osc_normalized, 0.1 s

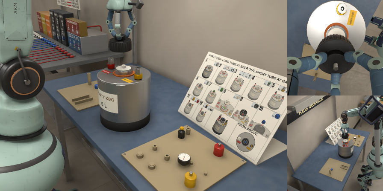R 353 65 356, 0 1 -100, -98 18 0, 35, tips 0 -24 146, 22 13 146, -23 14 146. Base. Camera -136 -755 556, 53 73 -43, 81 -59 1

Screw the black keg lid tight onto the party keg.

[0.006, -0.010, -0.045, 0.000, 0.000, 0.000, 0.71, 0.000, 0.000, 0.000, 0.000, 0.000, 0.000, 0.000, 0.000, 0.000, 0.000, 0.000, 0.000]
